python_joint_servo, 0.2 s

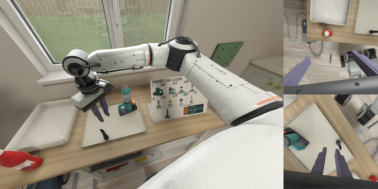R joints 97 13 -93 88 -83 89 44, 450 -5 834, 0 0 -100, -52 86 0, 26. L joints -17 130 31 102 129 -90 29, 397 340 1010, 0 0 -100, 0 -100 0, 128. Torso joints 236. Base. Head -28 43. Camera 143 -40 1211, 64 -35 -68, -48 -88 0
right.servo_j([1.696, 0.222, -1.627, 1.541, -1.449, 1.546, 0.770])
right.gripper.move(0.026)
left.servo_j([-0.294, 2.272, 0.545, 1.776, 2.253, -1.573, 0.504])
left.gripper.move(0.128)
torso.move(0.236)
base.move(0.000, 0.000, 0.000)
head.move(-0.497, 0.751)

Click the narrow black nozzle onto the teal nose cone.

right.servo_j([1.653, 0.169, -1.644, 1.554, -1.489, 1.512, 0.600])
